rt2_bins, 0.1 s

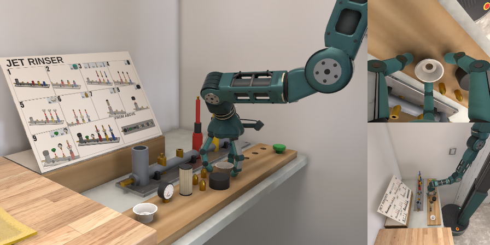R 400 116 19, 0 0 -100, -50 87 0, 64, tips 0 -41 152, 35 20 152, -35 20 153. Base. Camera -339 673 382, 84 -48 -25, -50 -87 0

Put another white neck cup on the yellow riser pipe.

0 128 128 128 128 128 128 147 128 130 128 126 127 128 130 127 128 128 128 128
